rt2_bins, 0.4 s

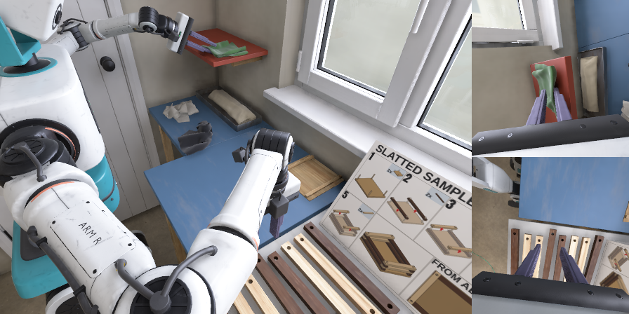R 388 -371 914, 0 -1 -100, 100 1 0, 50. L 632 335 1117, 87 0 -50, -50 0 -87, 19. Base. Camera 147 -648 1452, 40 66 -63, 85 -52 -1

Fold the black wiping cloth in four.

0 128 128 128 128 128 128 156 126 128 129 128 128 128 217 128 128 128
